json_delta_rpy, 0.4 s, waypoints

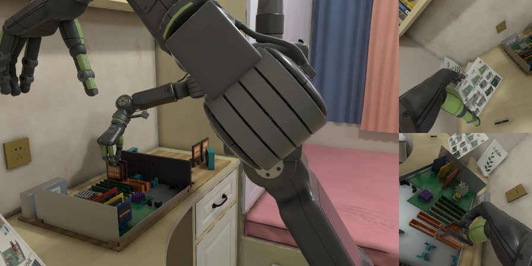R 583 -223 114, -1 2 -100, 19 98 1, 2, tips 15 38 124, 24 55 125, 7 56 125, -10 42 56, -22 42 51. L 284 429 473, 0 -2 -100, -100 0 0, 96, tips 15 12 123, 21 -106 124, 4 -106 125, -13 -107 122, -28 -104 102. Base. Camera -54 852 531, 27 -93 -25, -96 -28 -1

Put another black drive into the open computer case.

{"right": {"position": {"x": -0.3, "y": -0.3, "z": -1.0}, "rotation": {"roll": 0.0, "pitch": 0.1, "yaw": 0.0}, "grip": 0.08, "thumb": {"thumb_x": 0.0, "thumb_y": -2.5, "thumb_z": 0.1}, "index": {"index_x": 0.1, "index_y": 2.7, "index_z": 0.1}, "middle": {"middle_x": -0.2, "middle_y": 2.7, "middle_z": 0.1}, "ring": {"ring_x": -0.5, "ring_y": -0.5, "ring_z": 0.5}, "little": {"little_x": 0.7, "little_y": -0.8, "little_z": 0.7}}, "left": {"position": {"x": 0.2, "y": 0.0, "z": -0.1}}, "base": {"forward": 0.1, "left": 0.0, "turn_left": 0.0}}
